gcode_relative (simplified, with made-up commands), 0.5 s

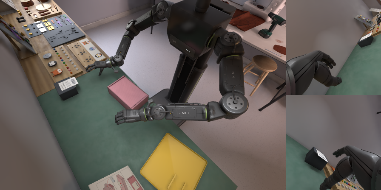R 581 -349 883, 66 -24 -71, 66 -24 71, 81, tips 13 -10 103, 20 87 105, 6 89 106, -9 33 57, -18 32 53. L 639 112 972, 42 -32 -85, -68 51 -53, 35, tips 12 -15 105, 18 -63 105, 3 -63 105, -11 -64 102, -23 -66 92. Base. Camera 761 394 1629, -38 -42 -83, -78 63 4

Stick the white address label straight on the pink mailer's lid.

T1 G91 G1 X59.8 Y-23.8 Z-18.1 A-0.8 B-3.6 C12.6 S54.5
T1 M100 (thumb) 0.0 11.6 0.7
T1 M100 (index) -0.2 -19.7 -0.1
T1 M100 (middle) -0.1 -19.0 0.0
T1 M100 (ring) 0.0 0.1 -1.0
T1 M100 (little) 0.1 0.5 -1.5
T2 G91 G1 X0.0 Y0.0 Z0.0 A0.0 B0.0 C0.0 S35.2
